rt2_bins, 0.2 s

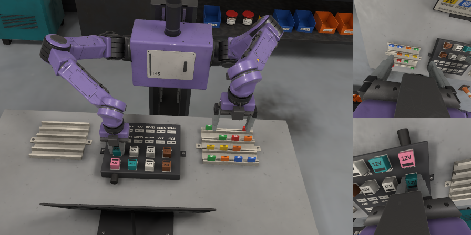R 515 -173 61, 0 0 -100, 2 -100 0, 28. L 547 204 258, 0 0 -100, 0 -100 0, 94. Base. Camera 1230 15 1030, -68 2 -74, -3 100 5

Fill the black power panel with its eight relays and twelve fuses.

0 128 128 131 128 128 128 255 128 128 128 128 128 128 0 128 128 128
